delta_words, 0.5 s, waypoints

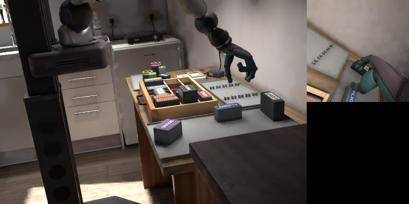R 275 300 1093, 0 100 0, 100 0 9, 47, tips 15 16 124, 24 78 125, 6 78 125, -10 40 66, -21 39 59. Base. Camera 1195, -3 31 95, 100 10 0

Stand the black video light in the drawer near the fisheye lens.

R right 96 down 21 near 58 cw 1 close 1t500500501i500500500m500500500r500500499l500500499 B500500500
